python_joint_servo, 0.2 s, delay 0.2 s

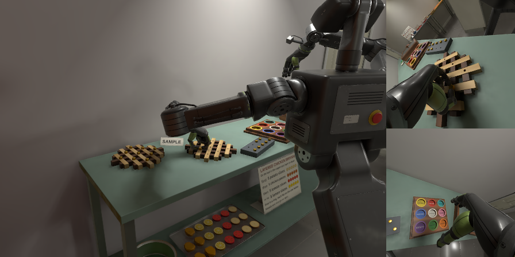R joints 117 36 -84 109 -98 93 -108, 461 -105 328, 1 0 -100, 100 0 1, 96, tips 15 -12 123, 21 106 124, 4 106 125, -13 107 122, -28 104 102. L joints 35 73 -42 89 116 -81 -90, 381 370 18, 2 -4 -100, 9 99 -4, 3, tips 18 -34 105, 19 -58 107, 7 -45 63, -10 -43 56, -22 -42 51. Torso joints 416. Base. Camera -663 638 484, 92 -21 -32, -22 -98 0
right.servo_j([2.043, 0.635, -1.463, 1.905, -1.708, 1.619, -1.884])
right.gripper.move(0.096)
right.move_thumb(0.015, -0.012, 0.123)
right.move_index(0.021, 0.106, 0.124)
right.move_middle(0.004, 0.106, 0.125)
right.move_ring(-0.013, 0.107, 0.122)
right.move_little(-0.028, 0.104, 0.102)
left.servo_j([0.609, 1.268, -0.740, 1.556, 2.018, -1.407, -1.578])
left.gripper.move(0.003)
left.move_thumb(0.018, -0.034, 0.105)
left.move_index(0.019, -0.058, 0.107)
left.move_middle(0.007, -0.045, 0.063)
left.move_ring(-0.010, -0.043, 0.056)
left.move_little(-0.022, -0.042, 0.051)
torso.move(0.416)
base.move(0.000, 0.000, 0.000)

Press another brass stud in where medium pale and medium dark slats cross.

right.servo_j([2.044, 0.636, -1.462, 1.906, -1.707, 1.621, -1.883])
left.servo_j([0.609, 1.273, -0.738, 1.569, 2.018, -1.410, -1.564])
left.gripper.move(0.008)
left.move_thumb(0.017, -0.029, 0.105)
left.move_index(0.018, -0.062, 0.108)
left.move_ring(-0.011, -0.042, 0.056)
